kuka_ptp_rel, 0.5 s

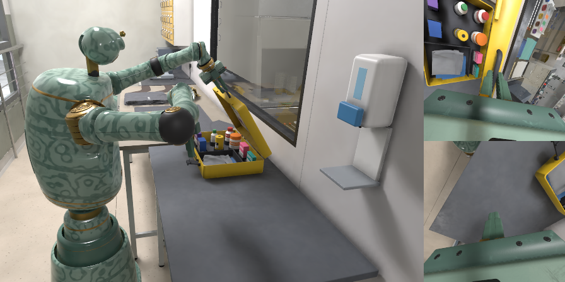R joints 113 46 -93 130 -126 115 -100, 406 -182 203, 16 -10 -98, 57 82 1, 0. L joints 113 34 -78 92 106 -109 1, 628 170 348, 59 1 -81, 81 0 59, 10. Torso joints 275. Base. Camera 206 -1160 663, 25 89 -38, 97 -26 3

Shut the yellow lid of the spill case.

L: PTP_REL {A1 -1.23, A2 6.47, A3 -3.09, A4 16.96, A5 1.84, A6 -0.52, A7 11.16}
L: GRIP(8.0)
